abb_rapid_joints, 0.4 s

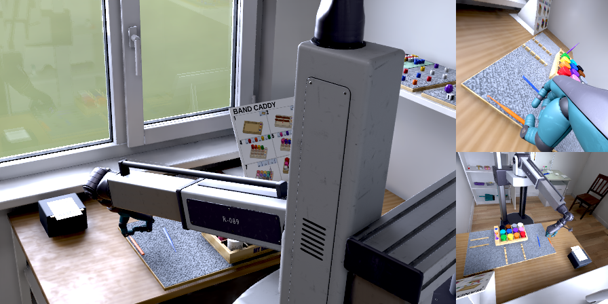R joints -2 76 255 -35 -87 112, 754 -83 51, 3 1 -100, -24 -97 -1, 2, tips 18 33 104, 18 63 105, 7 36 87, -8 31 78, -18 32 71. Torso joints 691. Base. Camera -476 795 1000, 64 -65 -41, -70 -71 3
MoveAbsJ [-2.1,75.9,254.6,-34.9,-86.9,112.1], vmax, fine, tool0;
g_MoveTo 1.7;
Set_thumb [17.6,32.8,104.3];
Set_index [18.4,62.7,105.0];
Set_middle [6.5,36.3,87.0];
Set_ring [-8.4,31.3,78.1];
Set_little [-18.3,31.7,70.5];
Set_torso [691.4];
Set_base [0.0,0.0,0.0];

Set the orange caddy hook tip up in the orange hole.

MoveAbsJ [-2.1,75.1,265.0,-34.8,-88.3,112.2], vmax, fine, tool0;
g_MoveTo 1.6;
Set_thumb [17.6,32.8,103.8];
Set_index [18.4,62.8,105.1];
Set_middle [6.5,36.4,87.2];
Set_ring [-8.8,31.1,76.9];
Set_little [-18.0,32.0,71.1];
Set_base [0.1,0.1,0.0];
